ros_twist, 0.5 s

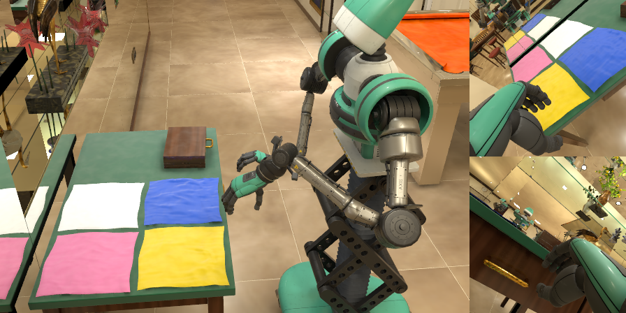R 366 -267 755, 83 0 -56, 56 0 83, 28, tips 14 25 124, 21 68 125, 4 68 125, -13 69 122, -28 71 110. L 419 208 962, -1 -8 -100, -99 15 0, 56, tips 15 -11 125, 21 -82 125, 4 -82 125, -12 -83 121, -28 -85 109. Base. Camera 553 1288 1806, -8 -84 -53, -100 10 0

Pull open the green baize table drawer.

right_twist: {linear: {x: 0.000, y: 0.000, z: 0.000}, angular: {x: 0.00, y: 0.00, z: 0.00}}
right_gripper: {position: 0.027}
right_thumb: {thumb_x: 0.000, thumb_y: 0.000, thumb_z: 0.000}
right_index: {index_x: 0.000, index_y: 0.000, index_z: 0.000}
right_middle: {middle_x: 0.000, middle_y: 0.000, middle_z: 0.000}
right_ring: {ring_x: 0.000, ring_y: 0.000, ring_z: 0.000}
right_little: {little_x: 0.000, little_y: 0.000, little_z: 0.000}
left_twist: {linear: {x: 0.000, y: 0.001, z: 0.000}, angular: {x: 0.00, y: 0.00, z: 0.00}}
left_gripper: {position: 0.056}
left_thumb: {thumb_x: 0.000, thumb_y: 0.000, thumb_z: 0.000}
left_index: {index_x: 0.000, index_y: 0.000, index_z: 0.000}
left_middle: {middle_x: 0.000, middle_y: 0.000, middle_z: 0.000}
left_ring: {ring_x: 0.000, ring_y: 0.000, ring_z: 0.000}
left_little: {little_x: 0.000, little_y: 0.000, little_z: 0.000}
cmd_vel: {linear: {x: 0.035, y: 0.078}, angular: {z: -0.009}}
